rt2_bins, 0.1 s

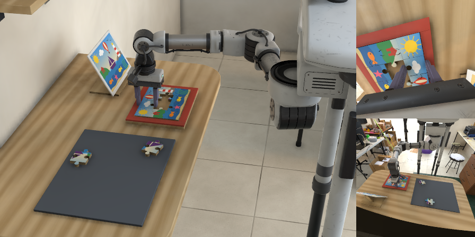R 704 -321 30, 0 0 -100, 100 -5 0, 48. Base. Camera 312 1278 1030, 15 -83 -54, -99 -17 -2

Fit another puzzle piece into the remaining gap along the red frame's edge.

0 128 128 128 128 128 128 108 128 128 128
